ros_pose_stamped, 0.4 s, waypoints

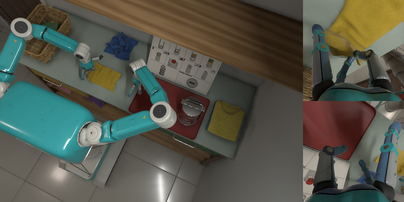R 411 -310 154, 1 0 -100, 34 94 0, 44, tips 0 -29 123, 92 0 112, 0 29 124, -93 0 111. L 411 45 78, 0 8 -100, -6 -99 -8, 0, tips 0 8 121, 85 0 117, 0 -4 118, -76 0 122. Base. Camera -44 -583 1330, 31 14 -94, 40 -92 0
right_pose: {position: {x: 0.4105, y: -0.3098, z: 0.1538}, orientation: {x: 0.173, y: 0.985, z: -0.001, w: 0.004}}
right_gripper: {position: 0.0445}
right_thumb: {thumb_x: 0.0000, thumb_y: -0.0288, thumb_z: 0.1233}
right_index: {index_x: 0.0917, index_y: 0.0000, index_z: 0.1125}
right_middle: {middle_x: 0.0000, middle_y: 0.0290, middle_z: 0.1236}
right_ring: {ring_x: -0.0932, ring_y: 0.0000, ring_z: 0.1113}
left_pose: {position: {x: 0.4114, y: 0.0454, z: 0.0783}, orientation: {x: -0.999, y: 0.030, z: -0.001, w: 0.042}}
left_gripper: {position: 0.0000}
left_thumb: {thumb_x: 0.0000, thumb_y: 0.0077, thumb_z: 0.1213}
left_index: {index_x: 0.0851, index_y: 0.0000, index_z: 0.1175}
left_middle: {middle_x: 0.0000, middle_y: -0.0036, middle_z: 0.1184}
left_ring: {ring_x: -0.0756, ring_y: 0.0000, ring_z: 0.1219}
base: {forward: 0.0000, left: 0.0000, turn_left: 0.000}

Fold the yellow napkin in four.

right_pose: {position: {x: 0.4106, y: -0.3097, z: 0.1536}, orientation: {x: 0.173, y: 0.985, z: -0.001, w: 0.003}}
right_thumb: {thumb_x: 0.0000, thumb_y: -0.0295, thumb_z: 0.1236}
right_index: {index_x: 0.0956, index_y: 0.0000, index_z: 0.1088}
right_middle: {middle_x: 0.0000, middle_y: 0.0288, middle_z: 0.1236}
right_ring: {ring_x: -0.0954, ring_y: 0.0000, ring_z: 0.1090}
left_pose: {position: {x: 0.4119, y: 0.0459, z: 0.0781}, orientation: {x: -0.999, y: 0.029, z: -0.001, w: 0.042}}
left_thumb: {thumb_x: 0.0000, thumb_y: -0.0144, thumb_z: 0.1042}
left_index: {index_x: 0.0857, index_y: 0.0000, index_z: 0.1173}
left_middle: {middle_x: 0.0000, middle_y: 0.0231, middle_z: 0.0953}
left_ring: {ring_x: -0.0759, ring_y: 0.0000, ring_z: 0.1219}
